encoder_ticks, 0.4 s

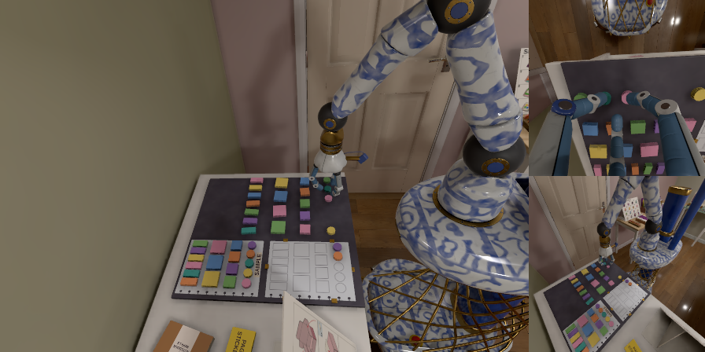R joints 18 21 2 126 -1 33 -73, 405 -100 45, 0 0 -100, 54 84 0, 33, tips 0 -25 147, 21 12 147, -21 13 147. Torso joints 519. Base. Camera 473 565 715, 14 -72 -68, -99 -9 -11
2248,2289,2065,3485,2041,2419,1220,33,0,-25,147,21,12,147,-21,13,147,519,0,0,2048

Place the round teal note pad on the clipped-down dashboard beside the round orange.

2259,2306,2040,3470,2052,2417,1139,33,0,-25,147,21,12,147,-21,12,147,519,0,0,2048
